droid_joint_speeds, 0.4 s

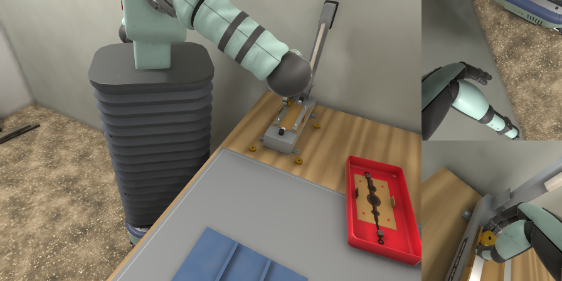R joints 52 47 -76 104 47 -54 62, 447 -97 837, -1 -1 -100, 81 59 -1, 28, tips 15 19 104, 20 60 106, 6 60 106. L joints -28 10 0 51 0 -30 0, -103 383 500, -68 30 -67, -70 0 71, 81, tips 13 10 103, 18 -89 104, 3 -89 105. Torso joints 310. Base. Camera -2 -906 1366, 15 75 -64, 98 -17 3

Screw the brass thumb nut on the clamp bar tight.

[0.69, 0.03, -0.80, -0.46, 2.08, 1.04, -3.08, 0.65, -0.003, 0.000, 0.000, 0.000, 0.000, 0.000, 0.000, 0.000, 0.000, 0.00, 0.00, 0.00, -0.01, -0.01, 0.00, 0.00, 0.00, 0.000, 0.000, 0.000, 0.000, 0.000, 0.000, 0.000, 0.000, 0.000, 0.001, 0.000, 0.000, 0.000]
